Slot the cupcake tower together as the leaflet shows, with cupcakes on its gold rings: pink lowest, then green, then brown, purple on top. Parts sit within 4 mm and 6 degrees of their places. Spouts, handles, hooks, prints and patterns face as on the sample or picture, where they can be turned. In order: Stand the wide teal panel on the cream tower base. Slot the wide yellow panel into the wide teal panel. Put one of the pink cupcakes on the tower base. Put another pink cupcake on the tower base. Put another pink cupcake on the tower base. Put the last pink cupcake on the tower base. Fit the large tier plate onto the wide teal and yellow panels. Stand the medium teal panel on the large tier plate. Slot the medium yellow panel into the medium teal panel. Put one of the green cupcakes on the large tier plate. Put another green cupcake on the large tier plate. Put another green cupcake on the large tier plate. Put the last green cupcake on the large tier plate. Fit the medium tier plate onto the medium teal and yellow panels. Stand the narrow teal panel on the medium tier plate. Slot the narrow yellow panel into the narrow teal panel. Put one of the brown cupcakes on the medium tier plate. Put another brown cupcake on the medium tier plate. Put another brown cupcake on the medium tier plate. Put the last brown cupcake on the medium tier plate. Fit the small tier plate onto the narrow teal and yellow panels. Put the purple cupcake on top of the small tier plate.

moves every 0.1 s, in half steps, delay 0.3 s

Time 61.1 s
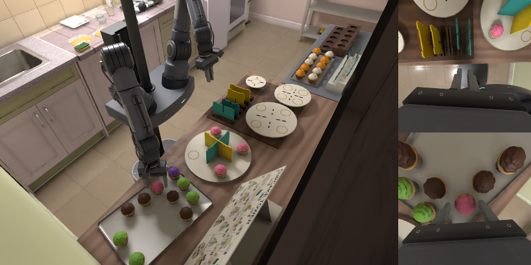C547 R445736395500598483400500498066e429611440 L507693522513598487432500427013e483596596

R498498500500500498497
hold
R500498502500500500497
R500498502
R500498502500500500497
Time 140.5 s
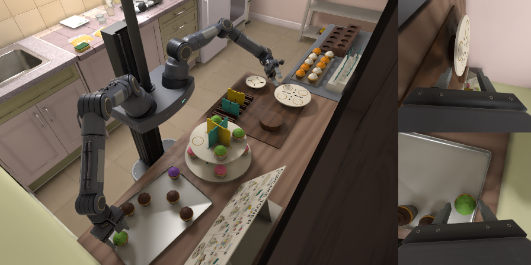C547 R417737342515599492452500412063e406639414 L608727560521521404504402479061e530674627

R498498502500500500497
hold
R498498500500500500497
hold
hold
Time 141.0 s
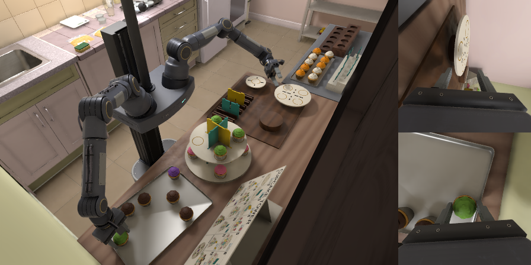C547 R417739342515599492452500412057e407640413 L608727560521521404504402480061e530674627

R498500502500500498497
hold
hold
R506482509
R509474513
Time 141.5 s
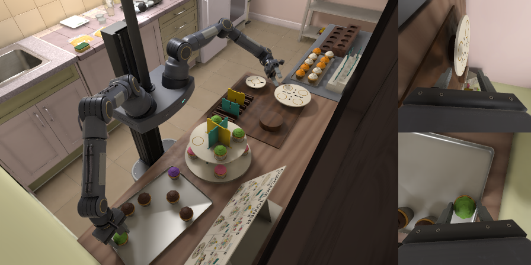C547 R417739342515599492452500412052e406640413 L608727560521521404504402480061e530674627

R506480509
hold
hold
hold
R501494504
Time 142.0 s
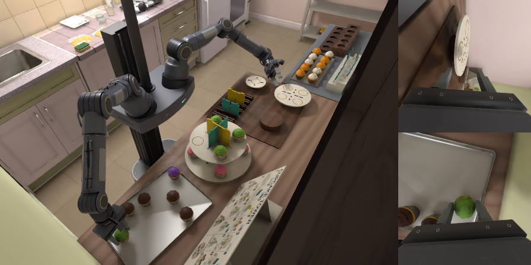C547 R418736344515598492452500412051e407636415 L608727560521521404504402480061e530674627

R504488509
R525470536
R545454564
R559444580
R561446584
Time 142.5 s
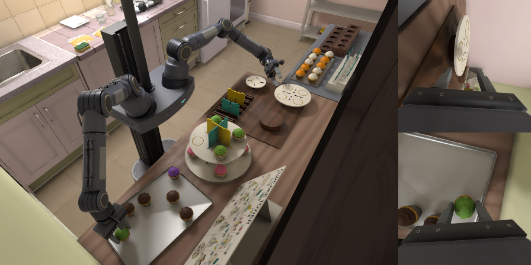C547 R420734347515598492452500412051e407633417 L608727559521521404504402479061e530674627

R564450585
R562454586
R562456588
R565456589
R564460587
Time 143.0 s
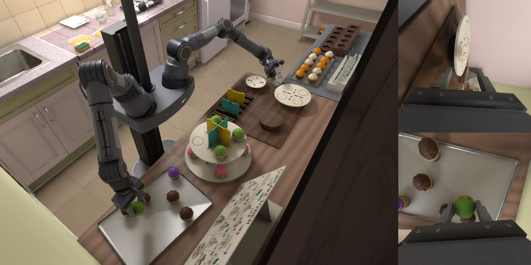C547 R436720368515598491452500412051e411614433 L608727560521521404504402480061e530674627

R564462585
R567464589
R565464589
R565466589
R564470587
